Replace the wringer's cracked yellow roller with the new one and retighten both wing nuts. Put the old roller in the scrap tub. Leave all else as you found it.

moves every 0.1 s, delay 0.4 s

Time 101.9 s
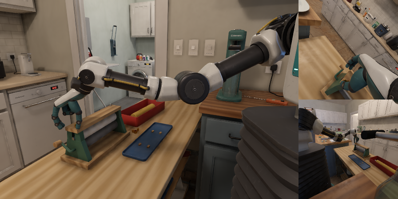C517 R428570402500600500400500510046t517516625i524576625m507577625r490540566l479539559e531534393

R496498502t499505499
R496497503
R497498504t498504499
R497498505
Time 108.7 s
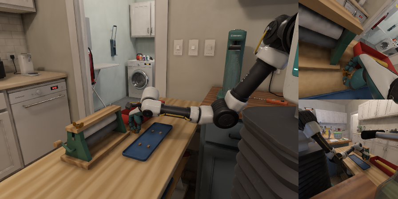C517 R482607467500600500441500581025t516529623i523568625m506569624r490540565l479539558e574570426

Ri500487500
R501500499t500512500i500488500m500489500
Rt501503499i499497499m500498499
Rt501507497i499496498m500497498r500500498l500500498
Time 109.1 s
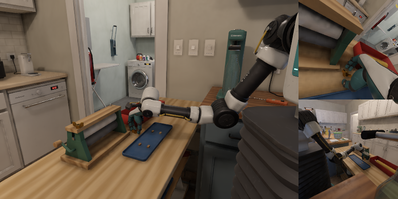C517 R482608467499600500441499581035t515522624i524572626m506572625r490541566l479539560e574570426

Rt502513495i499494497m500495497r500500497l501500497
Rr500500497
Rt501511497i499493498r500500497l501501497
Ri498493498m499495498r500500497
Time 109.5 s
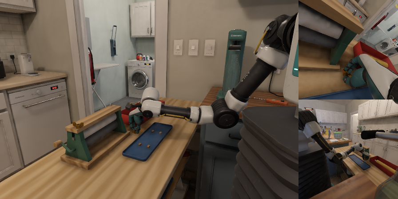C517 R482608467499600500441499581013t515533624i524560626m506560625r490541566l478539560e574570426

R500493499r500500497l500500498
R500484499r500500497l500500498
R498469499500498500500
R495456499500496500500r500501497l500501498
